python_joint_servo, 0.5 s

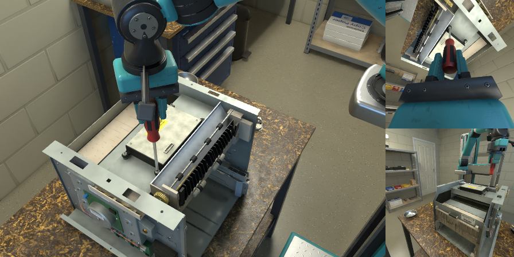R joints -50 40 68 0 71 -91, 593 325 495, 0 0 -100, 64 77 0, 27. Torso joints 904. Camera 278 664 941, 38 -57 -73, -83 -55 0
arm.servo_j([-0.866, 0.700, 1.195, 0.007, 1.245, -1.584])
arm.gripper.move(0.027)
torso.move(0.904)

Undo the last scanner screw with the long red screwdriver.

arm.servo_j([-0.866, 0.712, 1.181, 0.003, 1.245, -2.706])
arm.gripper.move(0.017)
